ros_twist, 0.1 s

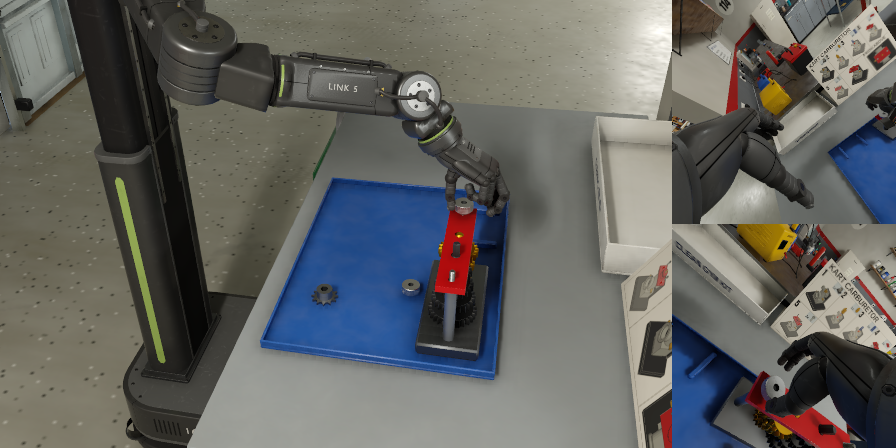R 614 -339 154, 0 0 -100, 100 -4 0, 44, tips 8 8 105, 20 65 105, 5 65 105, -8 34 56, -18 33 51. L 499 -103 486, 0 0 -100, -100 0 0, 81, tips 13 10 103, 18 -89 104, 3 -90 105, -11 -90 102, -24 -88 86. Base. Camera 644 -1302 797, -20 79 -58, 97 22 -4

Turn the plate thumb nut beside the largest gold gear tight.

right_twist: {linear: {x: -0.069, y: 0.052, z: -0.001}, angular: {x: 0.00, y: 0.00, z: 0.00}}
right_gripper: {position: 0.037}
right_thumb: {thumb_x: 0.002, thumb_y: 0.010, thumb_z: -0.001}
right_index: {index_x: 0.000, index_y: 0.000, index_z: 0.000}
right_middle: {middle_x: 0.000, middle_y: 0.000, middle_z: 0.000}
right_ring: {ring_x: 0.000, ring_y: 0.000, ring_z: 0.000}
right_little: {little_x: 0.000, little_y: 0.000, little_z: 0.000}
left_twist: {linear: {x: 0.000, y: 0.000, z: 0.000}, angular: {x: 0.00, y: 0.00, z: 0.00}}
left_gripper: {position: 0.081}
left_thumb: {thumb_x: 0.000, thumb_y: 0.000, thumb_z: 0.000}
left_index: {index_x: 0.000, index_y: 0.000, index_z: 0.000}
left_middle: {middle_x: 0.000, middle_y: 0.000, middle_z: 0.000}
left_ring: {ring_x: 0.000, ring_y: 0.000, ring_z: 0.000}
left_little: {little_x: 0.000, little_y: 0.000, little_z: 0.000}
cmd_vel: {linear: {x: 0.000, y: 0.000}, angular: {z: 0.00}}
